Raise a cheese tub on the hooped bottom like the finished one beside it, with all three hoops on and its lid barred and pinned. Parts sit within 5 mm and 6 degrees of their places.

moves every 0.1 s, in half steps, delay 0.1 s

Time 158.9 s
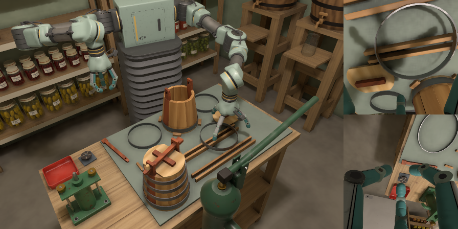C541 R430653469500600499545499411034t500475646i521513647m479513646e360602485 L557697453499600499444499417142t500597637i584452637m417452638e570631521

B510475554
B507482539
B503491520
hold
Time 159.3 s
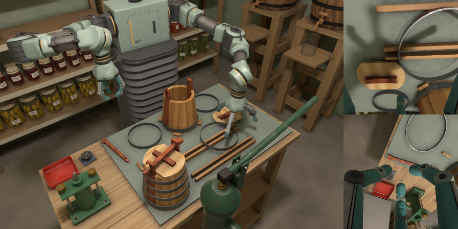C541 R438654457500600500556500417034t500475646i521513647m479513646e369602464 L566697459499600500456500410142t500597637i584452637m417452638e571631531

hold
hold
hold
hold
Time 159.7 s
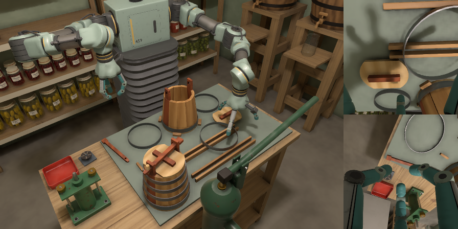C541 R439653459500600499557499418034t500475646i521513647m479513646e369602462 L567697461499600499456499410142t500597637i584452637m417452638e571631532

hold
hold
hold
hold
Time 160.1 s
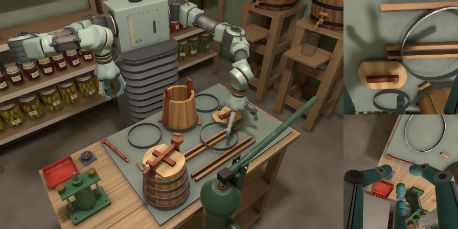C541 R439653458500600499557499418034t500475646i521513647m479513646e369602462 L567697460499600500456499410142t500597637i584452637m417452638e571631531

R510502503500510500500 L502496503500498500500
R522508498500524500500t500496500i504502500m495502500 L504496502500496500500
R542518492500546500500t500487500i512507500m488507500 L504494502500494500500
R561524487500566500500t500479500i518510500m481510500 L507494502500492500500
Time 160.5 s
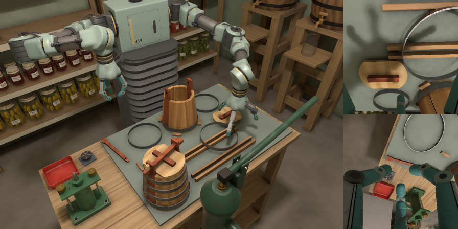C541 R441654458500600499549500413042t500470646i525514647m475514646e372603461 L567697460499600500458499409142t500597637i584452637m417452638e571631531

R576532486498584501500t500475500i523513500m477513500 L507492502500492500500
R584534484498594501500t500474500i524514500m476514500 L508492504500492497500t500495504i497501503m504503504
R587538484497600500500 L508492504500492497500t500487508i490505507m511506508
R589538483499602498500 L511492504500490497500t500487508i490506508m512507508
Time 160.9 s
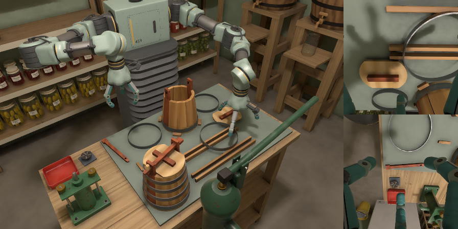C541 R451659455499600499512499401096t500443647i548528647m452528647e380605457 L568696460500600500461500408142t500595639i583452638m418453639e571631531

R589540483499602498500 L512492503502488499500t500488506i489506507m512507506
R589540483499602498500 L515490503502486499500t500492503i491506505m511507503
R589540483497602500500 L515490503502484499500t500494501i490506502m509505501
R590538482497602500500 L515490503500484497500t500496500i491505501m511506500
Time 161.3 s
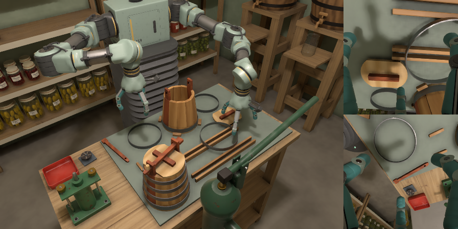C541 R465665452499600500460499408109t500438646i554531647m446531647e394611452 L570695460501600501467501406142t500580647i571459646m433461647e571630531

R590538482497602500500 L515490503500484497500t500496500i489506500m510506500
R590538482497604500500e596554493 L515490503499484498500t500494500i489506500m504503500e493498491
R589540483497604500500 L512494503499486498500t500490500i496503500m505503500
R589540483497602500500 L510500503499488498500t500490500i496503500
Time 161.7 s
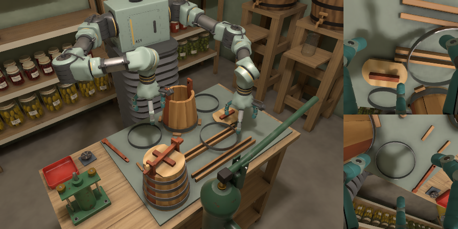C541 R478671449498600499419498442109t500438646i554531647m446531647e408617450 L573694460502600501475501403122t500574647i558467647m442467647e570629531

R589540483496600498500 L510506503500490497500t500492500i499500500m501500500
R587538484496598498500 L508508504500490497500t500498501i489506501m509505501
R586538483496596498500 L507508502502490499500t500501500i498501500m501500500
R586538483497592500500 L508508504500490500500t500499500m501500500
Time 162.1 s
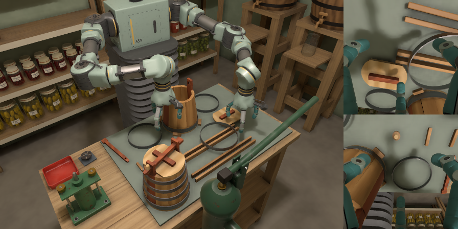C541 R494678445498600499400498496109t500437646i554531647m446531647e425626451 L575695460503600501481501402107t500566647i551470647m448470647e570630530

R586538483497586500500 L507506502500492500500t500491500i491505500m509505500
R589540483497578500500 L505506503499494498500t500497500i502499500m498499500
R593544482497570500500e607518535 L502506503
R598548481497562500500e616512543 L500508503
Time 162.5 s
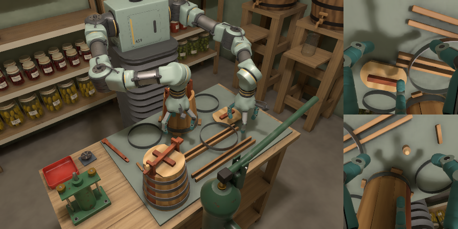C541 R505684443497600499406497534109t500437646i554531647m446531647e435630454 L576697460503600501485502401101t500561647i550471647m450471647e570630530

R593558480497550500500 L500508503500498500500
R585566481497538500500 L500508503
R561568487497524500500 L500508503
R536558494497514500500 L498508504
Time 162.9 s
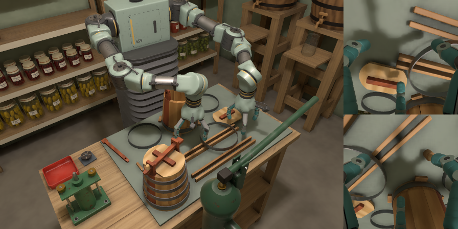C541 R520693439496600500419497558109t500437646i554531647m446531647e452632460 L576699460503600501486502401109t500563647i554469647m446469647e569632530

R514538499
R503518500
hold
hold
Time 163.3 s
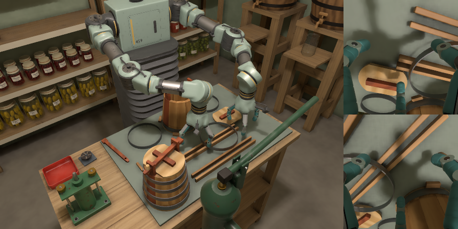C541 R523699439496600499421498561109t500437646i554531647m446531647e459636465 L576700460503600501486501401109t500563647i554469647m446469647e569632530

hold
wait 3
R494498502 L494496502
L493496501
R494498502
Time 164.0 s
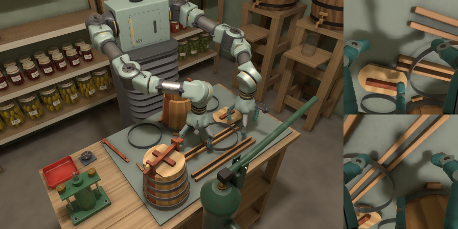C541 R523700438496600499421498561109t500437646i554531647m446531647e459636465 L576700460503600501486502401109t500563647i554469647m446469647e569632530

hold
hold
hold
R497502502 L495502504
R497508502 L494510502
